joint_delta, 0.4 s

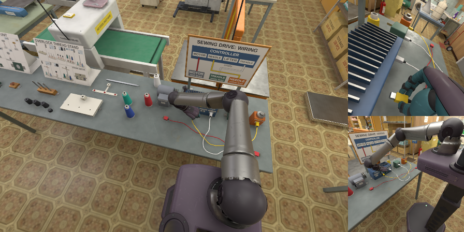R joints -2 97 57 67 80 -93 -4, 552 166 64, 19 -4 -98, -14 -99 2, 13, tips 14 31 124, 23 57 126, 6 61 124, -10 42 56, -22 42 51. Torso joints 883. Base. Camera 9 171 952, 49 12 -86, 23 -97 0

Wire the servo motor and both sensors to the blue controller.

R485512502450507498491487t505524491i497484494m499492497r500500501l501499501
